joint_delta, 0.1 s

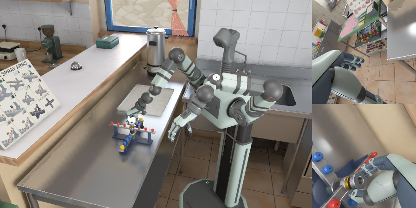R joints 144 -6 7 111 25 -5 37, 530 -228 128, -2 0 -100, 81 -59 -2, 31, tips 13 19 104, 21 63 105, 6 61 106, -8 36 46. L joints 167 39 38 103 60 -24 -34, 492 268 355, 0 0 -100, -100 0 0, 81, tips 13 10 103, 18 -89 104, 3 -89 105, -11 -90 102. Torso joints 730. Base. Camera 975 1040 1005, -38 -79 -49, -90 43 0

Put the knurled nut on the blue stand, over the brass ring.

R523594443536326595170507t500497500i500503500m500505500r500500500 L499499500499499500499500 B500500500
